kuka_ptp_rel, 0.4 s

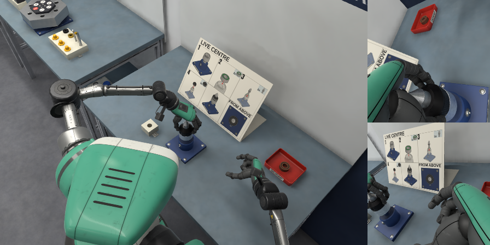R joints 52 59 -47 123 -95 41 -126, 457 -34 200, -21 79 -57, 97 25 -1, 43, tips 15 7 124, 15 86 125, 6 44 74, -10 40 66, -21 39 59. L joints 121 76 -117 114 103 -48 -19, 477 240 133, 0 2 -100, -63 77 2, 49, tips 18 -14 125, 24 -79 125, 6 -79 125, -10 -41 57, -21 -40 52. Torso joints 225. Base. Camera -60 -335 1170, 42 46 -78, 74 -68 0

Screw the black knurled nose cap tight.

R: PTP_REL {A1 -0.16, A2 0.10, A3 0.00, A4 -0.02, A5 0.13, A6 -0.14, A7 -0.20}
R: GRIP(43.1)
L: PTP_REL {A1 -8.99, A2 -10.22, A3 8.26, A4 -17.08, A5 21.46, A6 -19.54, A7 -46.30}
L: GRIP(34.8)
L: SET_thumb({thumb_x -1.0, thumb_y 0.6, thumb_z 0.9})
L: SET_index({index_x 0.5, index_y -0.6, index_z 0.9})
L: SET_ring({ring_x 0.1, ring_y -1.8, ring_z -0.7})
